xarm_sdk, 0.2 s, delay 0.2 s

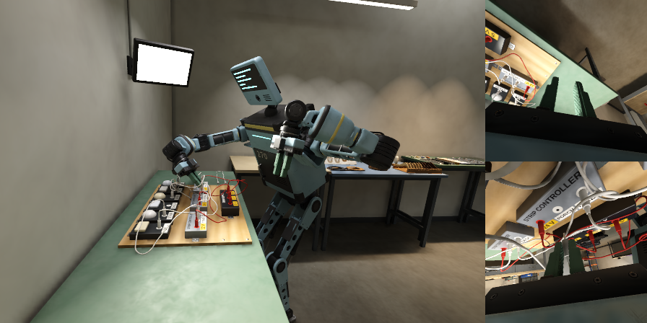R 511 39 106, -44 57 -69, -79 -61 0, 11. L 368 419 244, 20 1 -98, -3 100 0, 27. Base. Camera 880 1024 443, -50 -84 -21, -86 50 5
right.set_servo_cartesian([510.9, 39.2, 105.9, 179.9, 46.4, -52.6])
right.set_gripper_position(82)
left.set_servo_cartesian([367.6, 418.8, 243.5, 179.9, 11.8, -178.5])
left.set_gripper_position(206)
base.move(0.0, 0.0, 0.0)

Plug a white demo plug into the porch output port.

right.set_servo_cartesian([511.4, 39.4, 83.1, 180.1, 46.1, -52.6])
right.set_gripper_position(0)
left.set_servo_cartesian([367.3, 418.5, 243.6, 179.9, 11.8, -178.5])
base.move(0.0, 0.1, 0.0)
